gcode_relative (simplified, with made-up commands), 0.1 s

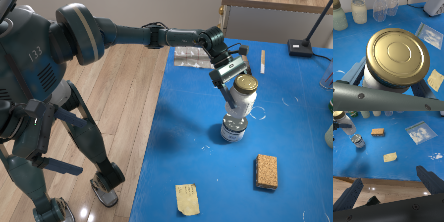R 416 33 1122, 35 61 -71, 87 -50 0, 110. L 446 540 969, 78 3 -62, 8 -100 4, 78. Camera 811 -20 1668, -51 37 -77, 59 81 0

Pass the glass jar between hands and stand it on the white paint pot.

T2 G91 G1 X0.2 Y0.7 Z-12.1 A0.6 B0.1 C-0.3 S67.8
